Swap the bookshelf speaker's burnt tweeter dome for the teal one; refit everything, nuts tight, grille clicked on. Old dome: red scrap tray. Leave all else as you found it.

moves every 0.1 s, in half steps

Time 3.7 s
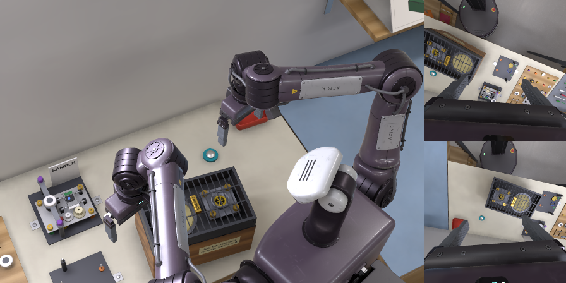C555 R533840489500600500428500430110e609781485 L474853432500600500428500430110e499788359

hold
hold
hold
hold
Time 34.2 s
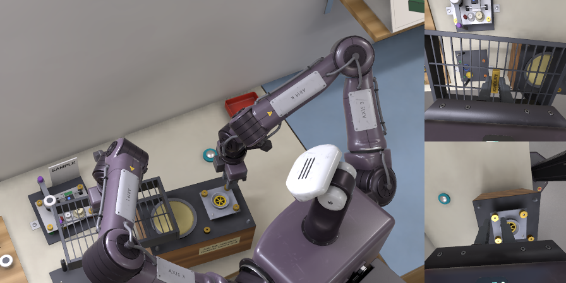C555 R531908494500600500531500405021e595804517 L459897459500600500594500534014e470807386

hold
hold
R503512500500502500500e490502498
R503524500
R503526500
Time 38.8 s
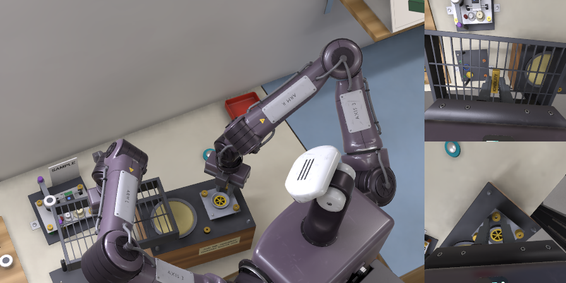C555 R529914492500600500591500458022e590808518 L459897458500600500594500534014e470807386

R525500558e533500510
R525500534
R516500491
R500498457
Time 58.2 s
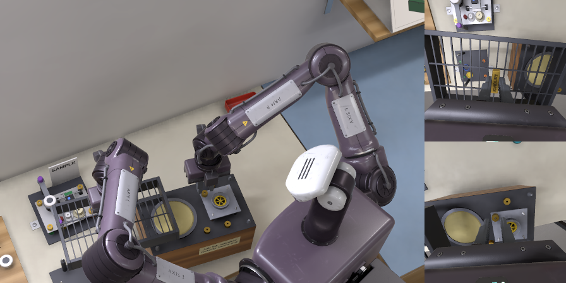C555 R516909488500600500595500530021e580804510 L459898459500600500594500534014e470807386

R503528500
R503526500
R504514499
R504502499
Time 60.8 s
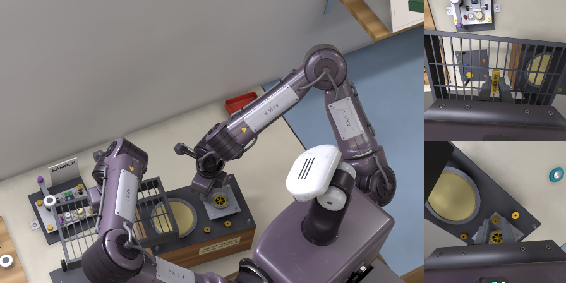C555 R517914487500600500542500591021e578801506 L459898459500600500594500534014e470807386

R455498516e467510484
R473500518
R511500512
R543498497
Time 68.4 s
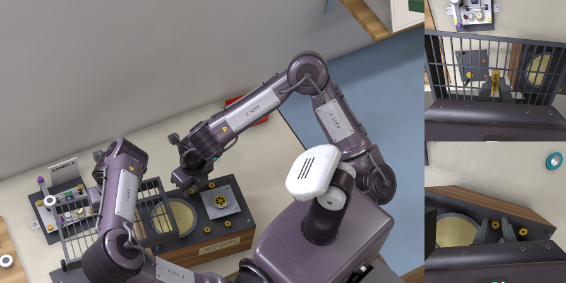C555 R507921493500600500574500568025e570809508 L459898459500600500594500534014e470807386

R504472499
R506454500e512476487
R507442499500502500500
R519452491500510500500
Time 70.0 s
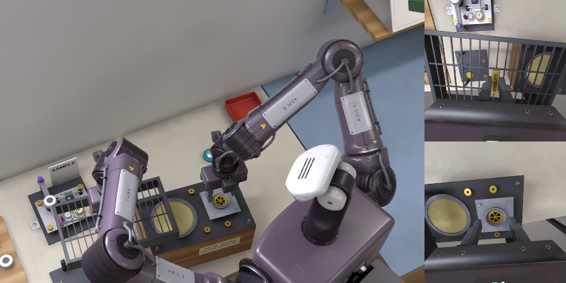C555 R526908484500600500594500535055e587801512 L459898459500600500594500534014e470807387

R504526499
R504530499
R503526500500502500500
R503514500
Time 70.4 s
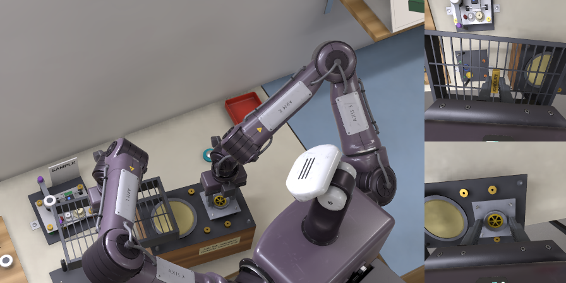C555 R526913483500600500594500535055e584804513 L459898459500600500594500534014e470807387

R504502499500500500500
hold
R504498499500500500493
hold
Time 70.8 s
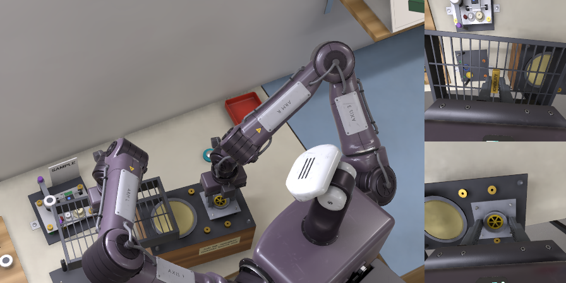C555 R526914483500600500594500535055e584805513 L459897459500600500594500534014e470807386

hold
hold
R503500500500500500493
hold
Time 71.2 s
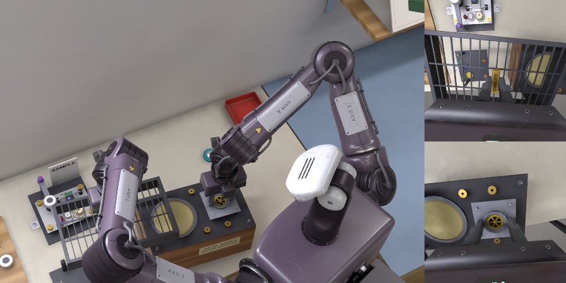C555 R526914484500600500594500534048e584805513 L459898459500600500594500534014e470807387

R504500499500500500493
R504500499500500500504
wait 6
R503494500
R503488500
R501482499
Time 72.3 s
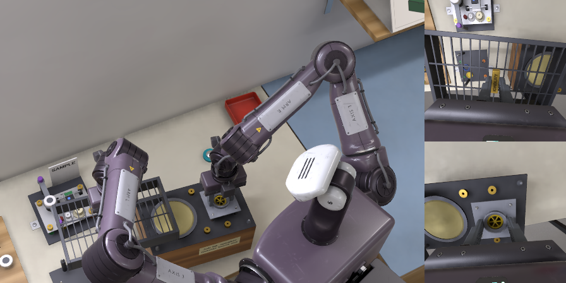C555 R526914484501600500594500534048e584804513 L459898459500600500594500534014e470807387

R503480497
R504482499
R503486500
R503490500
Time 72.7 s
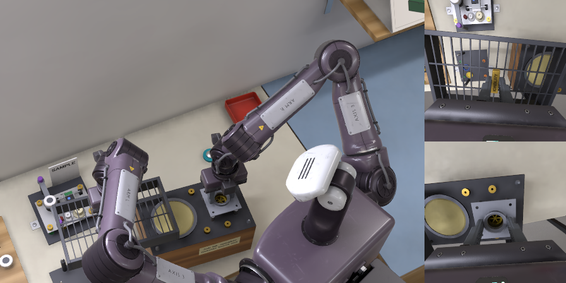C555 R526910483501600500594500534048e586803513 L459897459500600500594500534014e470807387

hold
hold
hold
R500488506
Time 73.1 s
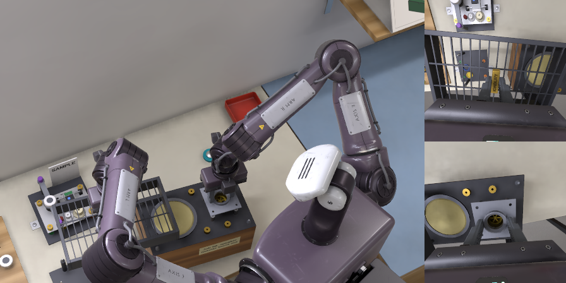C555 R526909484501600500594500534048e586803513 L459898459500600500594500534014e470807387

R494480514
R478484538e498496494
R461494564e488502495
R450498579e477510499
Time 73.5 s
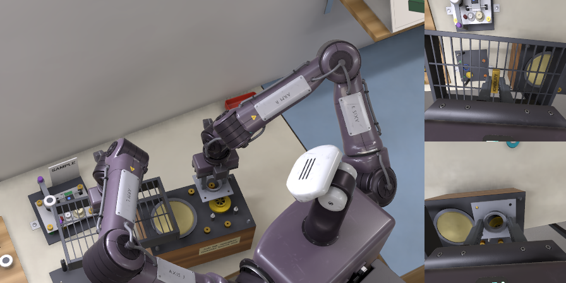C555 R519907494501600500594500534048e586802512 L459897459500600500594500534014e470807387

R444500587501500501500
R445504589e465530509
R448508586e459546517
R451526581e453564523
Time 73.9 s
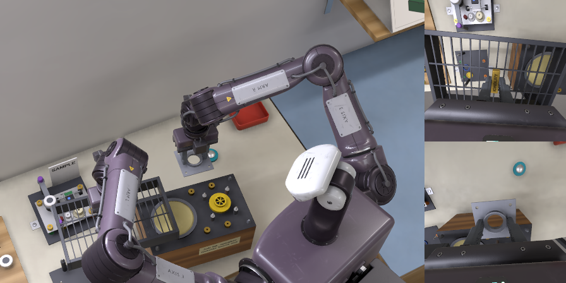C555 R506908514500600500594500535048e579808514 L459898459500600500594500534014e470807387

R455548572e449574521
R466570557e452580518
R476588540e458576513
R489600521e467578514
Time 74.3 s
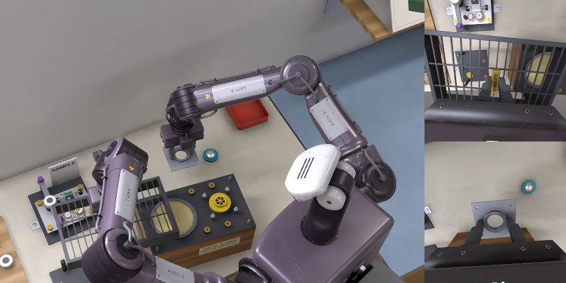C555 R499925526501600500594499534048e570824518 L459898459500600500594500534014e470807386

R497602508e474578513
R503602500e478576509
R504598499e480578505
R504578499e486566502
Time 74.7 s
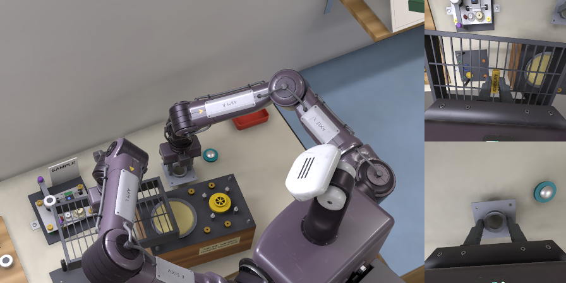C555 R499948527501600500594499534048e565841521 L459897459500600500594500534014e470807386

R503554497
R503534497
R504520499
R503508500
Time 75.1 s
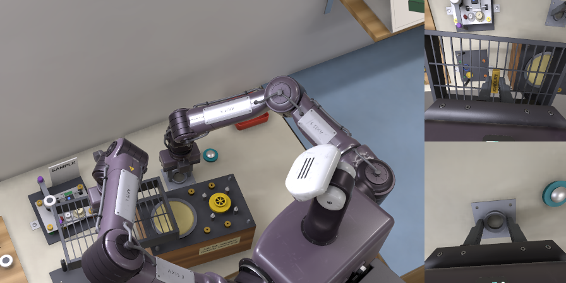C555 R498954526500600500594500534048e564847520 L459897459500600500594500534014e470807386

hold
R504506499
hold
R504506499500500500510
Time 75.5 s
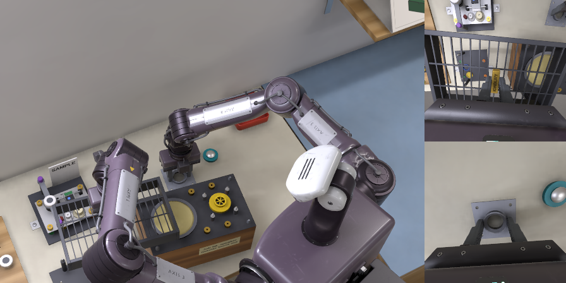C555 R498954527500600500594500534048e564847520 L459898459500600500594500534014e470807387

R504506499500500500508
hold
hold
hold
hold
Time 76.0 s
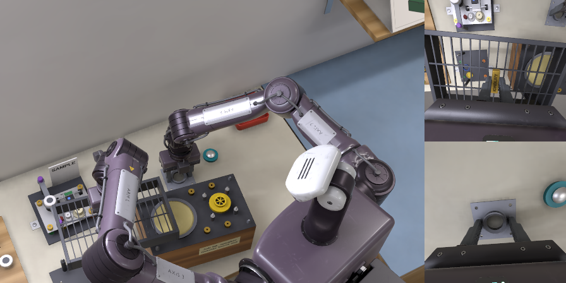C555 R498955527500600500594500535056e564848520 L459898459500600500594500534014e470807386

R506498498
R506486498
R504468499
R503438500
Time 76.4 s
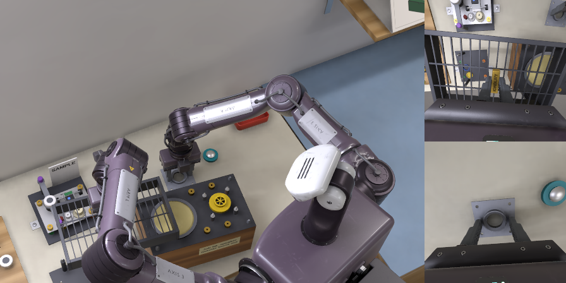C555 R498952526500600500594500534056e565846521 L459898459500600500594500534014e470807386

R504416499
R507402493
R511398488
R518400478
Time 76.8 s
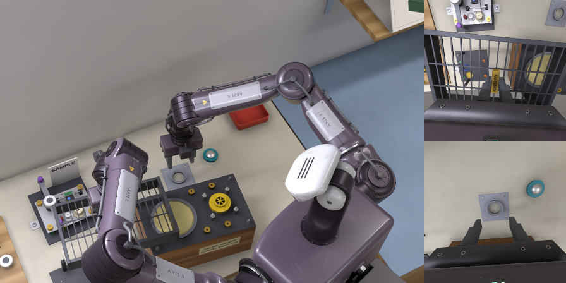C555 R499932525500600501594500534056e569834522 L459897459500600500594500534014e470807386

R526408466499500499493e524448497
R535418452e531450499
R543430437e534456499
R550448426500500500500e533454495
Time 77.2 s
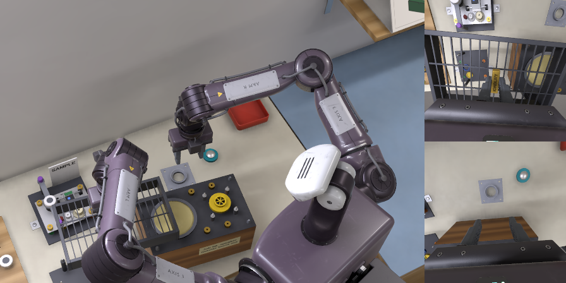C555 R505915517500600500594500534056e578822522 L459898459500600500594500534014e470807386

R556464421e531462496
R559478416499500499493e525480501
R557490414e518494505
R556498418497500500497e512498505
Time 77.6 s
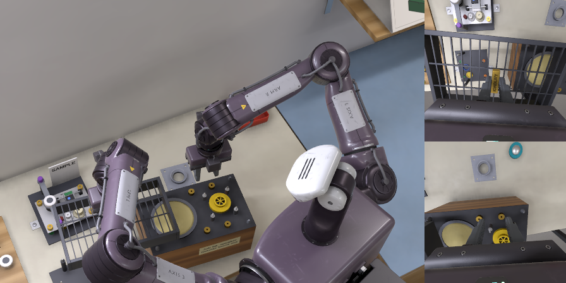C555 R518908497500600500594500535042e585816522 L459897459500600500594500534014e470807386

R551500425
R539500444500500500500
R525500465
R512500484
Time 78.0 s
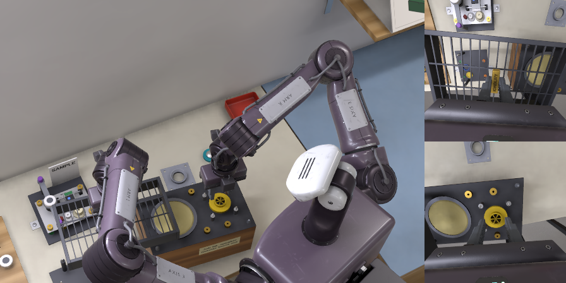C555 R526908484500600500594500534039e586816523 L459897459500600500594500534014e470807387

hold
hold
R504498499
R504500499
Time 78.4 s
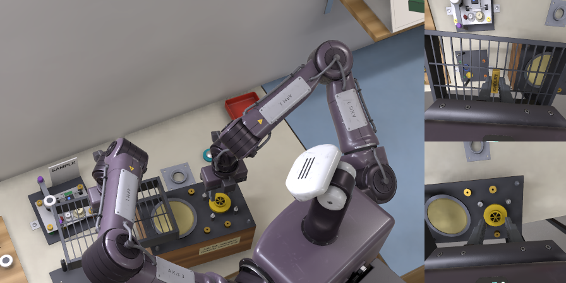C555 R526908484500600500594500535039e586816523 L459898459500600500594500534014e470807387

R504506499
R504514499
R503524500
R503530500
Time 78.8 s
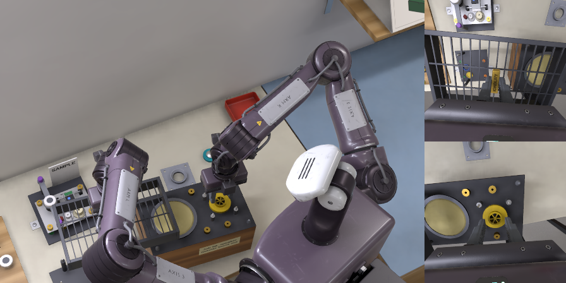C555 R526911484500600500594500535039e584818523 L459897459500600500594500534014e470807387

R503526500
R503516497
R503506497
hold
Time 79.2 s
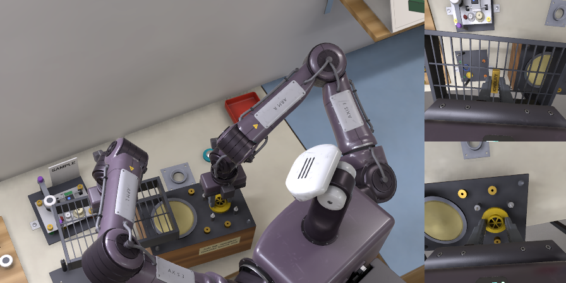C555 R526915484500600500594500535039e583820524 L459898459500600500594500534014e470807387

hold
R503500500500500500497
hold
hold
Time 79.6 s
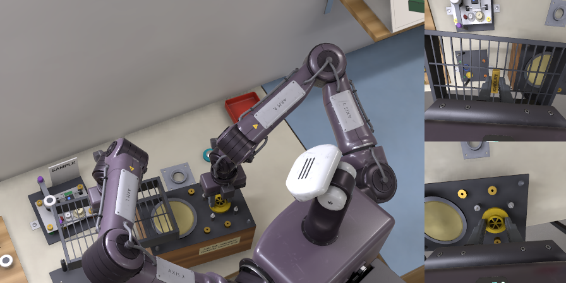C555 R526916484500600500594500535037e583820524 L459897459500600500594500534014e470807386

R504498499
R504498499500500500497
hold
R503498500500500500497
hold
R503498500500500500497
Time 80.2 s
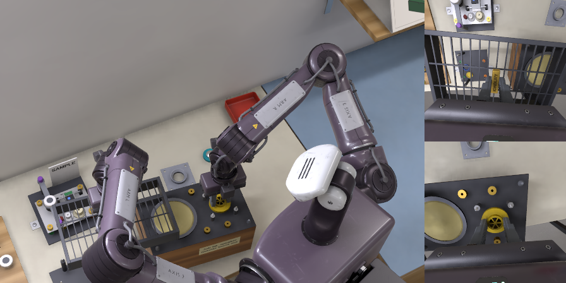C555 R526915484501600500594499535032e583820524 L459898459500600500594500534014e470807387

hold
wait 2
R504488499
R504474499
R506460500
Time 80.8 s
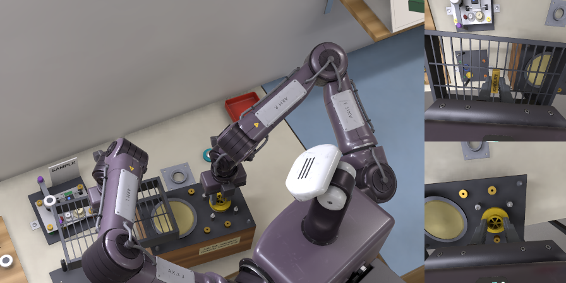C555 R526913484501600500594499535032e584819523 L459898459500600500594500534014e470807387

R511452503e526464490
R533464519e547460493
R556482536e567480510
R574494550e585502523
